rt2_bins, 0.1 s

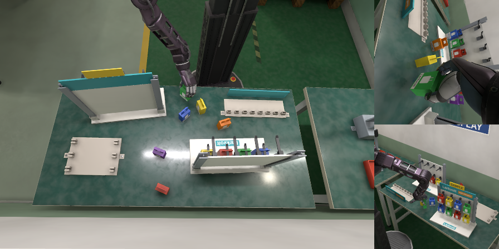R 286 -324 104, 22 -30 -93, 81 58 0, 49, tips 13 9 105, 18 71 105, 3 71 105, -10 65 102, -23 67 92. Base. Camera 746 -446 920, -33 11 -94, 20 98 4

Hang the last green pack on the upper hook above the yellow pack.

0 138 129 136 128 128 136 148 128 128 128 128 128 128 128 128 128 128 128 128 128 128 128 128 128 128
